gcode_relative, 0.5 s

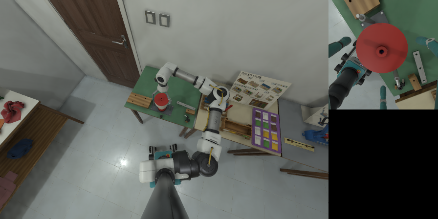R 564 -37 234, 2 3 -100, 13 -99 -3, 155, tips 0 -83 200, 73 42 200, -73 42 200. Base. Camera 90 -9 1079, 39 -3 -92, -9 -100 0

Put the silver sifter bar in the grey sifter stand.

G91 G1 X-20.6 Y-126.5 Z-19.9 A-1.1 B0.1 C27.7 S111.5
M100 (thumb) 0.0 21.8 0.2
M100 (index) -17.1 -10.0 0.2
M100 (middle) 16.5 -9.6 0.2
